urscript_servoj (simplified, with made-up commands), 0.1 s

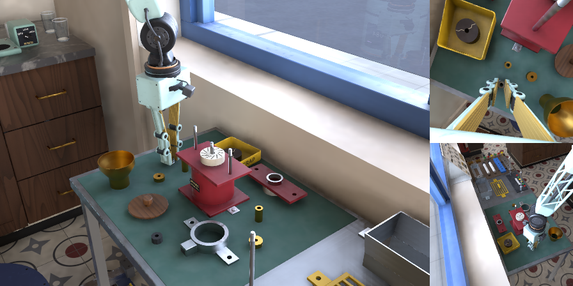R joints 35 43 118 0 19 -144, 581 -386 29, 0 0 -100, -95 -32 0, 18. Torso joints 163. Base. Camera 68 -1357 677, 49 72 -49, 82 -57 -2
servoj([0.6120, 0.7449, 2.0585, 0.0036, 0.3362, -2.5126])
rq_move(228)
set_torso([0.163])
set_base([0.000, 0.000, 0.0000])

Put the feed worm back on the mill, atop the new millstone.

servoj([0.6155, 0.6999, 2.0503, 0.0035, 0.3893, -2.5159])
rq_move(255)
set_base([0.000, 0.000, 0.0002])
